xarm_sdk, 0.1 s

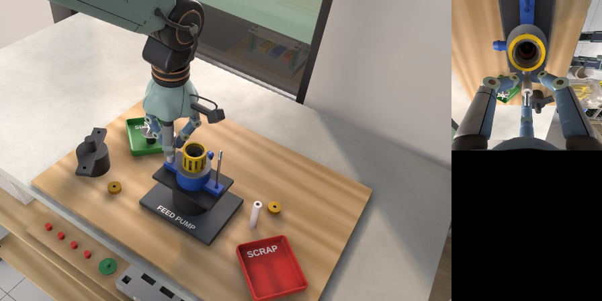R 452 -119 151, 0 0 -100, -79 61 0, 11, tips 0 -13 146, 12 7 146, -12 7 145. Camera -19 -392 689, 67 24 -71, 41 -91 9
arm.set_servo_cartesian([451.9, -118.8, 151.4, -179.8, 0.0, -127.6])
arm.set_gripper_position(64)
arm.move_thumb(0.0, -12.8, 145.8)
arm.move_index(11.9, 6.7, 146.1)
arm.move_middle(-11.8, 6.7, 145.4)

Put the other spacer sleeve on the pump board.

arm.set_servo_cartesian([451.9, -118.8, 180.4, -179.8, 0.0, -127.6])
arm.set_gripper_position(0)
arm.move_thumb(0.0, -6.0, 142.8)
arm.move_index(1.9, 0.7, 140.1)
arm.move_middle(-2.9, 1.6, 140.8)
